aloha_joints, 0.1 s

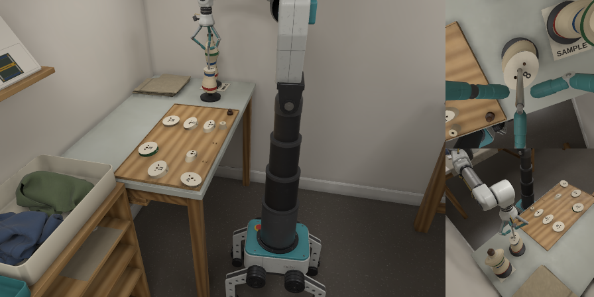R joints 47 85 -51 70 -92 85 -48, 430 -655 1068, 0 0 -100, -85 -53 0, 28, tips 0 -20 168, 18 10 167, -17 10 167. Torso joints 529. Base. Camera 44 1159 1652, 15 -83 -55, -99 -16 -3
[0.828, 1.482, -0.890, 1.224, -1.611, 1.489, -0.833, 0.16, 0.000, -0.020, 0.168, 0.018, 0.010, 0.167, -0.017, 0.010, 0.167, 0.529, 0.000, 0.000, 0.000]

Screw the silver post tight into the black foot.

[0.829, 1.472, -0.883, 1.214, -1.620, 1.500, -1.405, 0.16, 0.000, -0.020, 0.168, 0.018, 0.010, 0.168, -0.017, 0.010, 0.167, 0.529, 0.000, 0.000, 0.000]
